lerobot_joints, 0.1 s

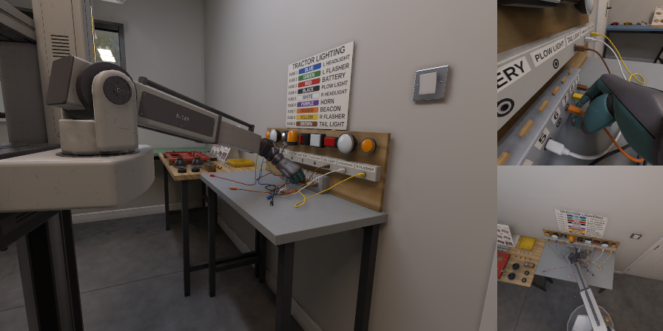R joints -43 77 252 -54 -74 148, 730 409 821, 62 14 -78, 22 -98 0, 1, tips 15 32 122, 16 60 122, 7 36 86, -9 32 78, -18 32 70. Torso joints 634. Base. Camera 258 -610 1074, 21 96 -17, 98 -21 2
{"j1.pos": -43.0, "j2.pos": 76.8, "j3.pos": 251.9, "j4.pos": -53.6, "j5.pos": -74.4, "j6.pos": 148.1, "grip.pos": 2, "thumb_x.pos": 14.7, "thumb_y.pos": 31.9, "thumb_z.pos": 121.8, "index_x.pos": 16.1, "index_y.pos": 60.1, "index_z.pos": 121.6, "middle_x.pos": 6.7, "middle_y.pos": 36.4, "middle_z.pos": 86.4, "ring_x.pos": -8.6, "ring_y.pos": 31.5, "ring_z.pos": 78.3, "little_x.pos": -18.5, "little_y.pos": 32.2, "little_z.pos": 70.3, "t1.pos": 633.6, "forward.pos": 0.0, "left.pos": 0.0, "turn_left.pos": 0.0}

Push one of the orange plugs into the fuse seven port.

{"j1.pos": -43.0, "j2.pos": 76.8, "j3.pos": 251.9, "j4.pos": -53.6, "j5.pos": -74.4, "j6.pos": 148.1, "grip.pos": 3, "thumb_x.pos": 15.3, "thumb_y.pos": 31.8, "thumb_z.pos": 121.5, "index_x.pos": 14.9, "index_y.pos": 63.8, "index_z.pos": 121.8, "middle_x.pos": 6.7, "middle_y.pos": 36.5, "middle_z.pos": 86.6, "ring_x.pos": -8.7, "ring_y.pos": 31.4, "ring_z.pos": 78.1, "little_x.pos": -18.2, "little_y.pos": 32.4, "little_z.pos": 70.7, "t1.pos": 633.6, "forward.pos": 0.1, "left.pos": -0.1, "turn_left.pos": 0.0}
